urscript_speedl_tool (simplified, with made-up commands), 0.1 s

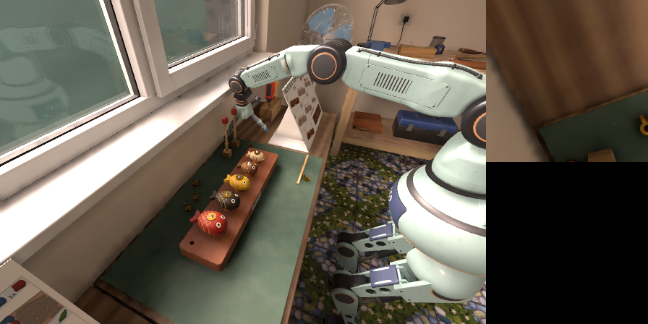R 2 532 928, 5 96 28, 18 27 -95, 142, tips 0 -108 127, 95 55 129, -96 56 129. Base. Camera 592, -1 63 78, 100 1 0

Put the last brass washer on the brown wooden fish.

speedl(in_tool([0.003, 0.019, 0.056, 0.00, 0.00, 0.00]), a=5)
rq_move(0)
set_thumb([0.000, 0.000, 0.000])
set_index([0.000, 0.000, 0.000])
set_middle([0.000, 0.000, 0.000])
set_base([0.000, 0.000, 0.00])
